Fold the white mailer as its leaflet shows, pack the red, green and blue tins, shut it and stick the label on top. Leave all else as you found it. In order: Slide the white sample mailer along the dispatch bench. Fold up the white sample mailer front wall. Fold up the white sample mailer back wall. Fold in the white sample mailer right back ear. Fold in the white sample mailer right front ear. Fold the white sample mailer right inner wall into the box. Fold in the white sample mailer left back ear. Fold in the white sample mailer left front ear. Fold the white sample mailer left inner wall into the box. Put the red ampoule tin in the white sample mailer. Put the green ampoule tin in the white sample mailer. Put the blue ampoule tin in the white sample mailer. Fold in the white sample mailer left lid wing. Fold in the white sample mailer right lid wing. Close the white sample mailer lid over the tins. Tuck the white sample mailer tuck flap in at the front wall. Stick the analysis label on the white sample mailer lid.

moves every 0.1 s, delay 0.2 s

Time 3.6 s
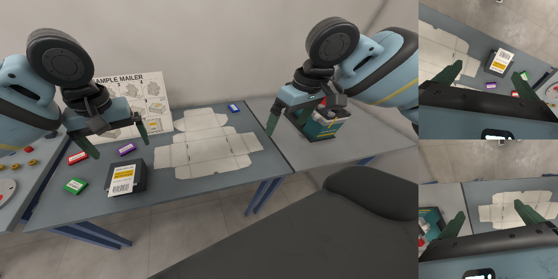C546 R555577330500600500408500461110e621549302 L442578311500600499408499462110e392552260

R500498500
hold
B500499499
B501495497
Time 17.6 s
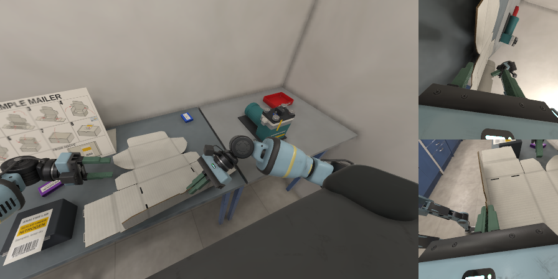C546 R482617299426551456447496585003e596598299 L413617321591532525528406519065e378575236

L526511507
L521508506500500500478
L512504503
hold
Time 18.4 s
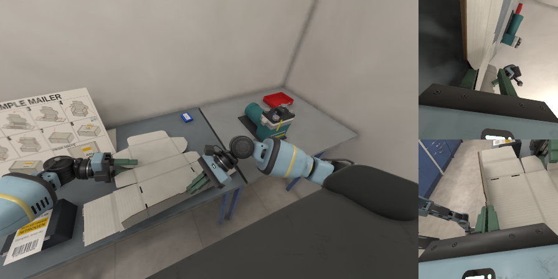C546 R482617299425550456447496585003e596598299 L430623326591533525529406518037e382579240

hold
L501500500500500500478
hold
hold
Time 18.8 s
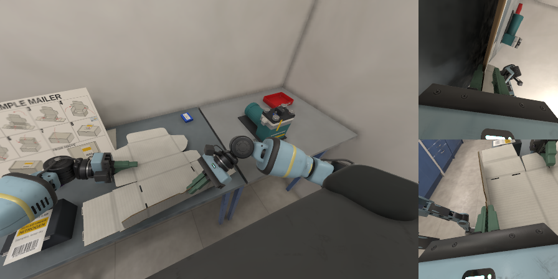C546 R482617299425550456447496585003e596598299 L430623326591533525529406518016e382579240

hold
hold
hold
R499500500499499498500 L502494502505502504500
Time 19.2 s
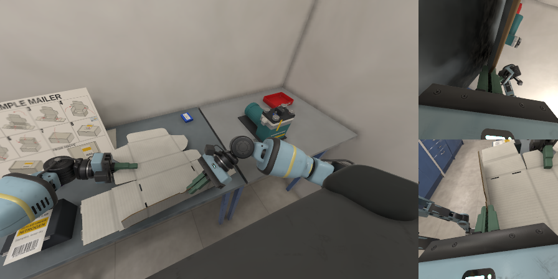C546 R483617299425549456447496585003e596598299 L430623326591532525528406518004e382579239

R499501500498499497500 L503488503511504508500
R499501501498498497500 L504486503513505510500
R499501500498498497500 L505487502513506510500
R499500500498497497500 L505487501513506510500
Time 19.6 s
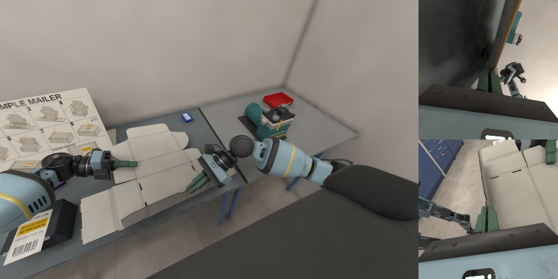C546 R482617300426549454447500585003e595598299 L431620327590536526536407504003e381577239

R499500500 L506487499513506510500
R499500500498497498500 L507488498513507510500
R499500500498497497500 L508489497514507510500
R498501501499497497500 L507494498514507509500
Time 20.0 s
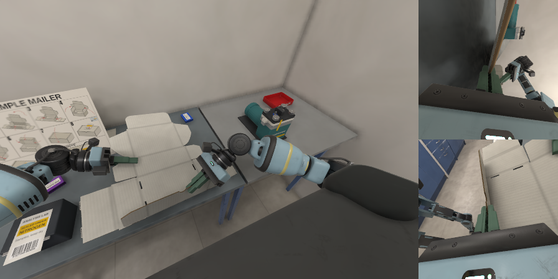C546 R482617300428549452447504584003e594598300 L433614327587542526548414482004e378574237

R496503502500498496500 L505498500515508508500
R493504504500499495500 L503502501516509507500
R492505505501499494500 L502505502517509506500
R491505505501500493500 L502508503517509506500
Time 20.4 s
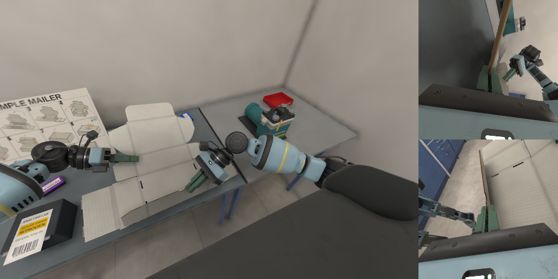C546 R481618301430552451447508584003e592598301 L435611327585545528553424462004e377573236

R491506505502501493500 L502509503518508505500
R490507506502501493500 L502510503518508504500
R490508506501501493500 L502512503518508503500
R490508507501501492500 L502513504518507502500e507512502
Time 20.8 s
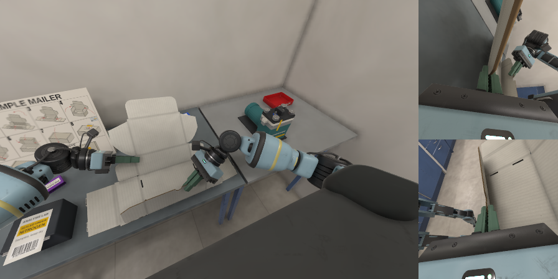C546 R478621303434559453450513586003e587597304 L435614328586543529551440438003e379576236

R490508507502501492500 L502514504519506502500e507513501
R490508508501502492500 L502514503519506502500
R490508507501502493500 L503514502518505502500
R491508507501501494500 L504514501518504502500
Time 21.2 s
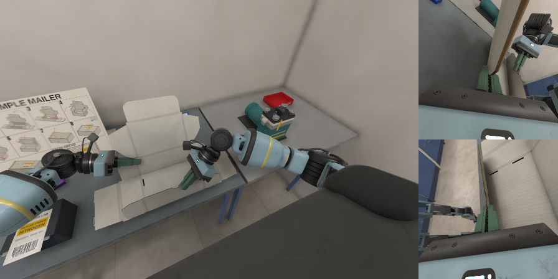C546 R475626307441568456457519588003e580596308 L434619329588536531544465417003e383583237

R491507506500501494500 L504513500518504502500
R492507506500501495500 L504512499517503503500
R492508507501501496516 L505509499516502503500
R492509510505501499500 L505506500511501500500
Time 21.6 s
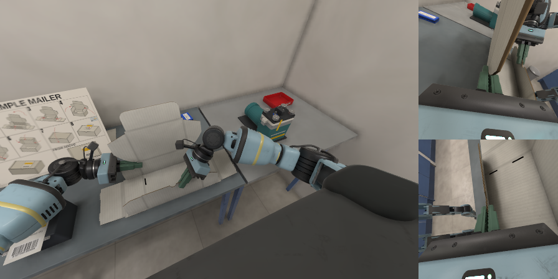C546 R472628309446572457461523589003e576595310 L434623329589531534540486409003e385588236

R491507514509501502527
R492504517511500504500 L502500500501501499500
R492506519512500505509
R492509520512500506500
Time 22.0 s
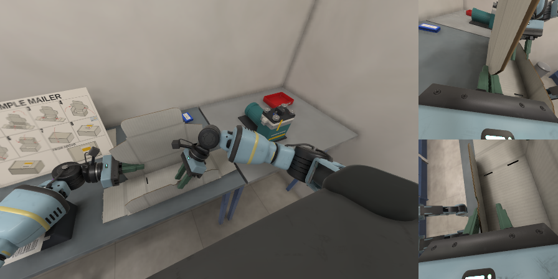C546 R469630314446576465461515591037e572594311 L435625329588529537539499408003e386591234

R493511518511501505500
R496508512508501503500
R499504506 L503499498
R505494499501501500500
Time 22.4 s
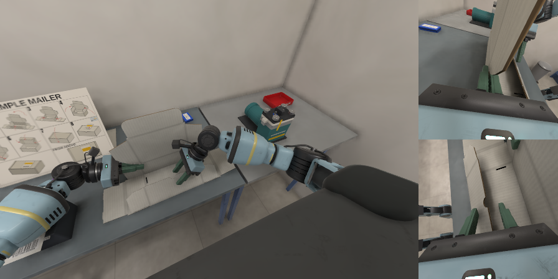C546 R466632320441576474461500592046e572595310 L434625330588529538540500408003e386591234

R513482495500501501500e517492502
R521474495499501503500e526489502
R529474501499501503500
R535478514499500504500
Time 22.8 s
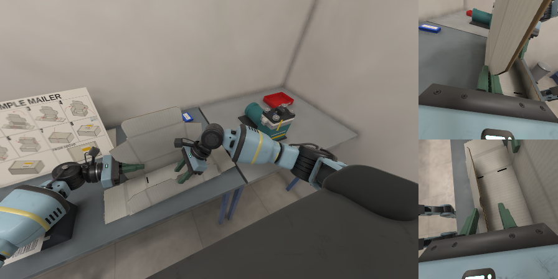C546 R471626318439575474461500592044e578592311 L435625329588528537539498408003e386591234

R538481527499500504500
R540491534498500504503
R537499533498500504500
R524502521 L500500500501500500500
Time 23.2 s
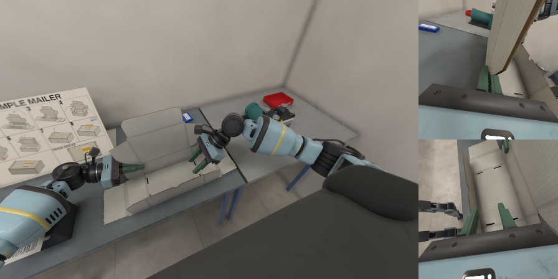C546 R487619328435571473462500592047e591588309 L435625329589528536539498408003e386591234

L500500500
hold
hold
hold
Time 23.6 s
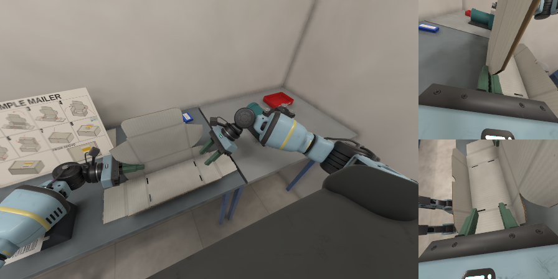C546 R493619333434570473462500592047e595587308 L435625329589528537539498408003e386591234

hold
R512512515501499496500 L500502500
R524523529503499492500 L500503500
R528527536504499491500 L500504500
R524527536504499492500 L500503500
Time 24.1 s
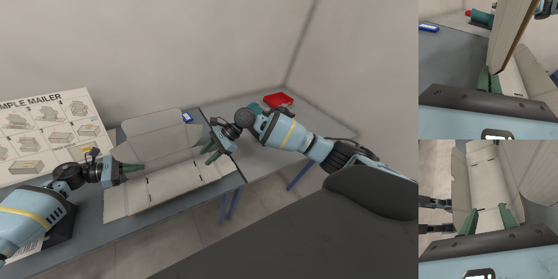C546 R496623337437572473461500592047e594586309 L435625329589528537539498408003e387591234

R508524537
R490520534499500501500
R475514516497500508500
R469509495495500512500
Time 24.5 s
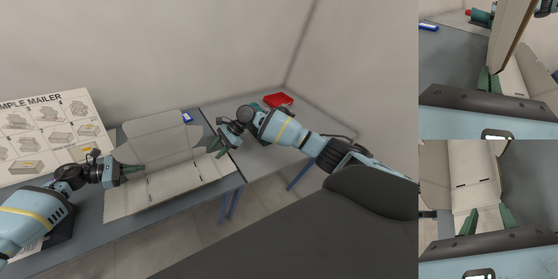C546 R503633353443578475460500592047e585587312 L435626329589528537539498408003e387591234

R479505477495500512500e502514490
R493501467496501511500e520512484
R499500462497501509500
R495500462497500507500
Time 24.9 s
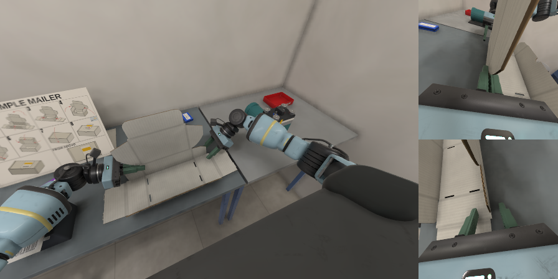C546 R494637349432567470460500591047e585593308 L435626329589528537539498408003e387591234

R484501465
R473500471499499502500
R466500478499499502500
R467500483499500501518
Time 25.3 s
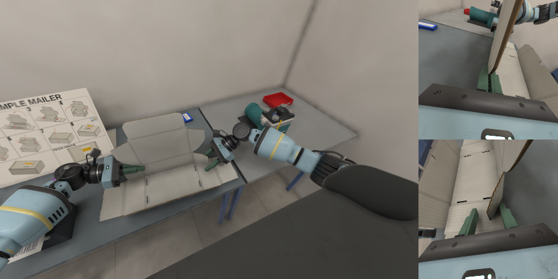C546 R489637334426560468460500592047e588598303 L435627329589528535537498407003e387591235

R477500490
R490500497500500500528
hold
hold
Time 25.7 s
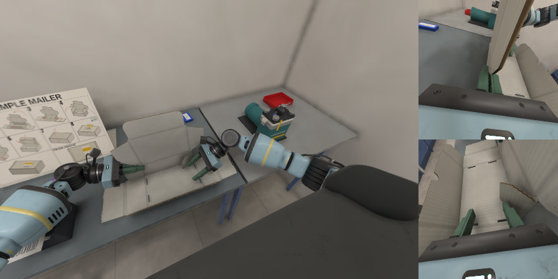C546 R479638328426559468460500592071e583600304 L435627329589528536538498408003e387592235

hold
R500500500500500500518
hold
hold
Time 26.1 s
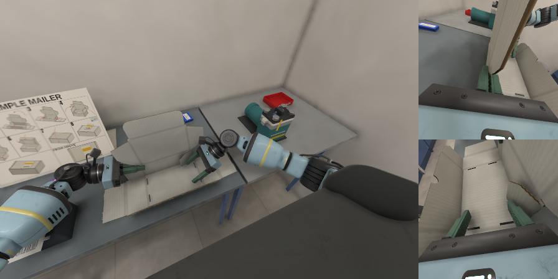C546 R478638328426559468460500592082e583600304 L435627329589528537539498408003e387592235

R500500501
hold
hold
R503499502500500500480
R520496507
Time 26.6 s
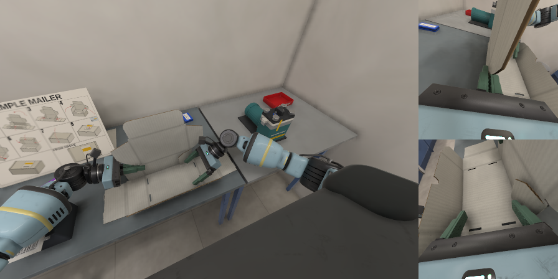C546 R478638328426559468460500592100e583600304 L435627329589528537539498408003e387592235

R539492513500500500469
R549490513501500499500
R549489508502500497478e537482496
R548488502502500495500e538478495
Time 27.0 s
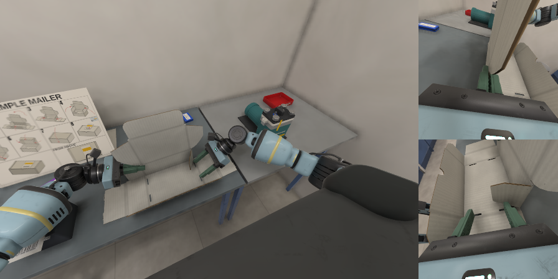C546 R492635333426559468460500592061e592596302 L435627329589528537539498408003e387592235

R548489495502500494488
R542493481502500495500
R534497467501499497494
R526500457
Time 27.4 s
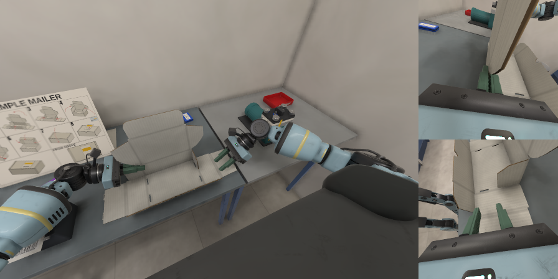C546 R512630330431566471461500592036e610587298 L435627329589528537539498408003e387592234

R520502455500500499497
R509504456500500500500
R497505461499500502513
R480505477498500503500
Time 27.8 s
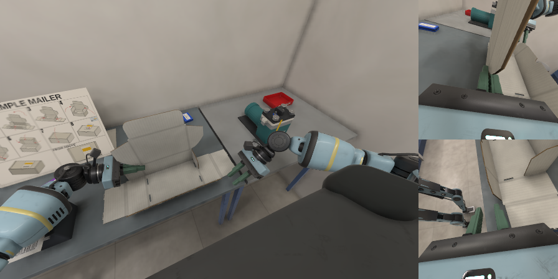C546 R520630314432567471460500592026e621581291 L435627329589528537539498408003e387592235

R469504497498500503536
R470502517498499503500
R477501529499499503532
R475500528499500504500e473515515
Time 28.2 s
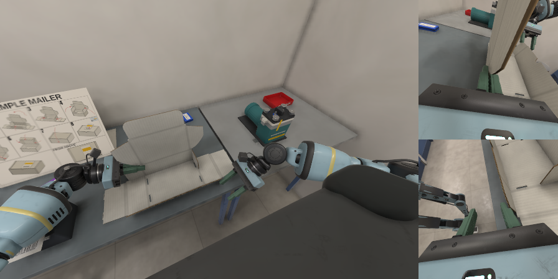C546 R511632307429564469460500592060e620584289 L435627329589528537539498408003e387592235

R470500519498500504505
R466501507
R466502497500501501474
R469501493
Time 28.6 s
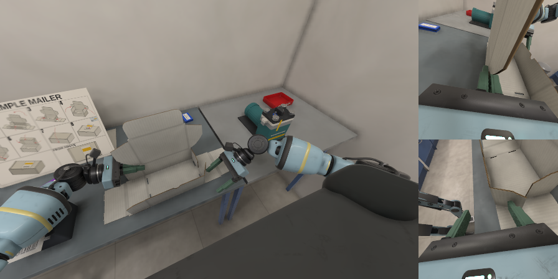C546 R498633317426559467459501591082e605594296 L435627329588528537539498408003e387592234

R474500494500500500463
R481500496
R486500497500500500470
R492500497
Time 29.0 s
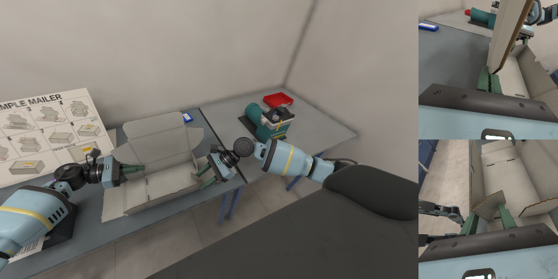C546 R488633315426559467460500592037e598597298 L435627329589528536538498408003e387592235

R496500498
R498500499500500500497
hold
hold
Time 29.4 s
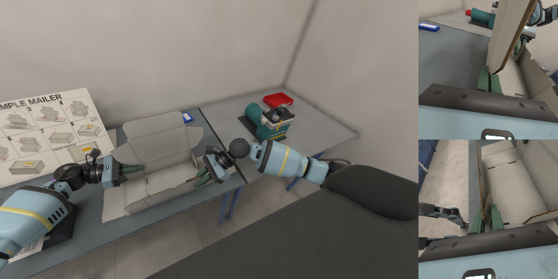C546 R485633313426559467460501591013e595598299 L435627329589528537539498408003e387592235

R499500501501500501494
R499500500501500501494
hold
hold
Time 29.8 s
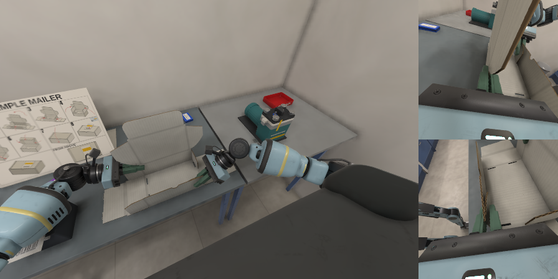C546 R485633313426559468460500592008e595598299 L435627329589528537539499408003e387592234

R500500500
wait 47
R499500500500500500514
hold
hold
hold
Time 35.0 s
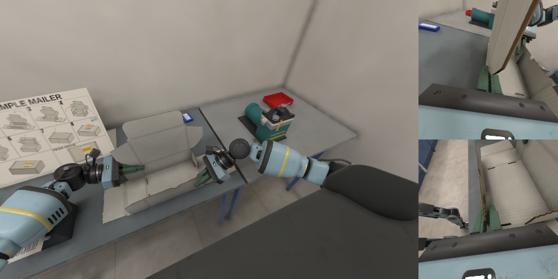C546 R485633313426559468460500592015e595598299 L435627329589528537539498408003e387592235

R504500502500499500525
R511500505
R520498510500500499528
R528496516501500498500
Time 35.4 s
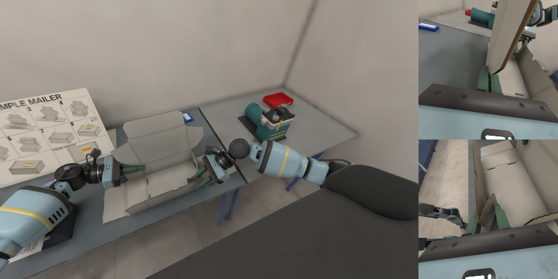C546 R486633314426559468460500591043e596598299 L435627329589528537539498408003e387592235

R532492521502500496487
R532489527503500493500
R531486531504500490466
R530486534505500489500
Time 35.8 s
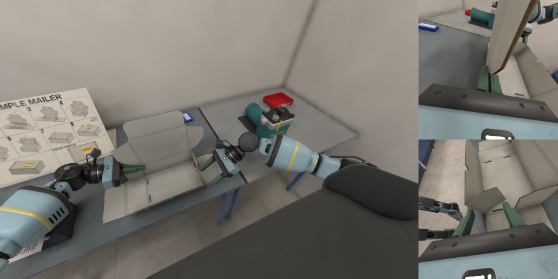C546 R496631320428562469460500592058e602594299 L435627329589528537539498408003e387592235

R530489535505500488474 L499496500500500499500
R531492538505500487500 L498488501498500496500
R531495540505500487497 L497480502497500494500
R531498542506500487500 L496476502498501493500
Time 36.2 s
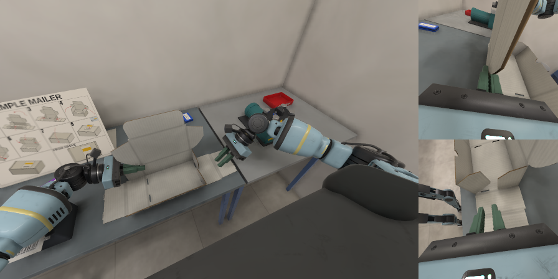C546 R509626334438574473460500592010e605585303 L435626329589527537539497408003e387592235

R528504540506500488495e492487513 L496475501498501493500
R525511535505501488500 L497477502497500494500
R513518523503500492500 L498484501498500495500
R495523507501500499500 L499492501
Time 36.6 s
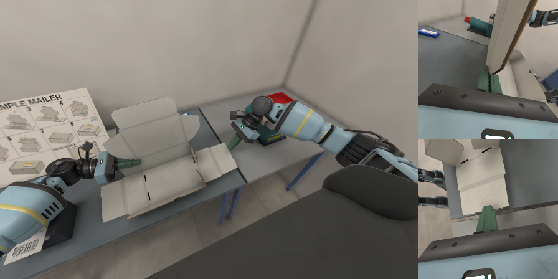C546 R522625352453586480460500591000e602579308 L434617330591521535537490408003e386589235

R480520493498500506500
R471509487495500512500
R471495483494500514517 L501504500500500500500
R475484478495500513500 L502512501499500502500
